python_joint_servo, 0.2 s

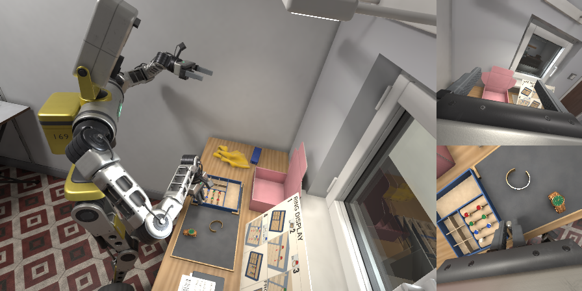R joints 47 40 -68 114 41 -93 -77, 419 -164 96, 27 -10 -96, -60 -79 -9, 12. L joints 63 64 -31 138 52 -53 -127, 448 148 530, 85 -52 -7, -51 -85 13, 110. Torso joints 467. Base. Camera 253 -822 903, 24 77 -60, 97 -21 12
right.servo_j([0.819, 0.701, -1.192, 1.986, 0.715, -1.628, -1.346])
right.gripper.move(0.012)
left.servo_j([1.099, 1.113, -0.548, 2.406, 0.915, -0.924, -2.214])
left.gripper.move(0.110)
torso.move(0.467)
base.move(0.000, 0.000, 0.000)

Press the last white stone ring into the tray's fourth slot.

right.servo_j([0.829, 0.579, -1.385, 2.011, 0.358, -1.706, -1.280])
right.gripper.move(0.000)
